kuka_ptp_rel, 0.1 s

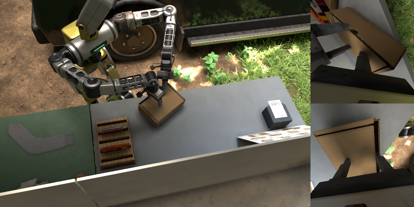R joints 103 2 -101 68 102 -78 -25, 510 51 865, 12 8 -99, -99 1 -12, 73. L joints 102 58 -108 113 85 -31 66, 509 130 874, 51 -57 -65, 7 78 -63, 0. Torso joints 272. Base. Camera 993 -538 2146, -32 39 -87, 72 70 5

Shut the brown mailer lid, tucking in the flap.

R: PTP_REL {A1 -0.64, A2 -1.59, A3 0.63, A4 -4.39, A5 1.44, A6 -2.66, A7 -2.34}
R: GRIP(72.4)
L: PTP_REL {A1 -0.01, A2 0.00, A3 0.00, A4 -0.05, A5 0.08, A6 0.01, A7 -0.09}
